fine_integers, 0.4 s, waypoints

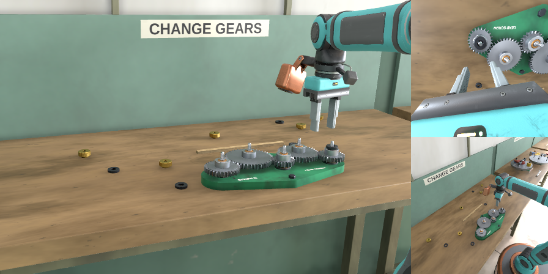R 448 -150 100, 0 0 -100, -5 100 0, 47. Base. Camera -344 660 408, 82 -49 -30, -51 -86 2
44793,-15004,9962,-729,31387,-1,4742,0,0,0

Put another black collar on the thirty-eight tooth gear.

57364,-17700,4673,-1904,31334,1,4742,4,13,0
